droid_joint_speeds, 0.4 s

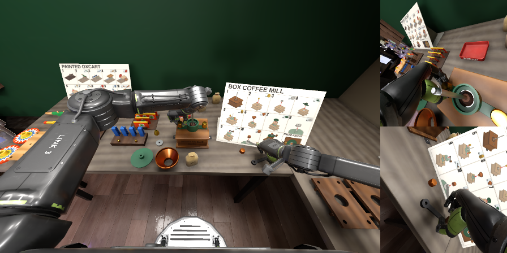R joints 89 81 -118 128 -152 50 -132, 409 -350 29, 10 -30 -95, 94 33 0, 16, tips 18 25 107, 17 68 108, 6 44 74, -10 40 66, -21 39 60. L joints 91 9 -98 80 61 -103 122, 544 49 115, 0 0 -100, -61 -79 0, 17, tips 15 -30 124, 25 -63 125, 6 -62 125, -10 -41 57, -22 -41 52. Torso joints 369. Base. Head 0 47. Camera 102 -2 558, 69 0 -73, 0 -100 0

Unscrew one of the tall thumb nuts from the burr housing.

[0.00, 0.00, 0.00, 0.00, -0.01, 0.00, 0.01, 0.83, 0.000, 0.000, 0.000, 0.000, 0.000, 0.000, 0.000, 0.000, 0.000, 0.000, 0.000, 0.000, 0.000, 0.000, 0.000, 0.08, 0.55, -0.10, 0.68, -0.30, 0.97, -1.23, 0.72, 0.000, 0.019, 0.001, 0.000, -0.014, 0.001, 0.000, -0.017, 0.001, 0.000, 0.000, 0.000, 0.000, 0.000, 0.000, 0.002, 0.000, 0.000, 0.000, 0.00, 0.00]
